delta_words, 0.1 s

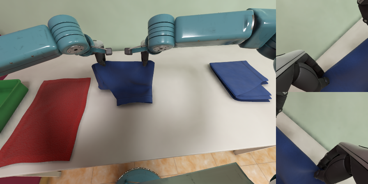R 30 309 413, -4 99 12, -6 -13 99, 1, tips 16 39 124, 20 56 125, 5 55 126. L -154 307 403, 2 99 13, 6 13 -99, 1, tips 17 -42 122, 16 -59 124, 4 -57 124. Base. Head -10 52. Camera 1288, 0 79 62, 100 0 0

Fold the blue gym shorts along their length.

R left 2 down 15 away 19 tipnear 1 tipleft 1 close 1t503532484i500477489m500488494 L left 2 down 15 away 19 tipnear 1 close 1t502476488i503521491m501508496 B500500500
